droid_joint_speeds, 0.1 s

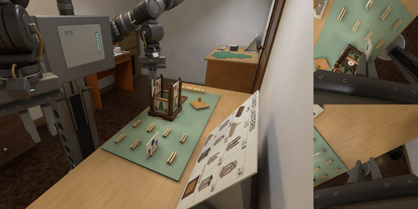R joints 131 47 -127 107 -78 24 -27, 490 -391 1086, 0 0 -100, -18 -98 0, 22. L joints 117 13 -108 113 -69 20 -51, 455 85 1043, 0 0 -100, -87 -49 0, 2. Torso joints 745. Base. Camera 866 -509 1312, -49 74 -46, 84 55 -1

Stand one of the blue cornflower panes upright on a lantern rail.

[0.01, 0.01, 0.00, 0.01, -0.01, 0.00, 0.00, 0.80, 0.31, 0.27, -0.02, 0.13, -0.05, 0.33, 0.52, 1.00, -0.002, 0.000, 0.000, 0.00]
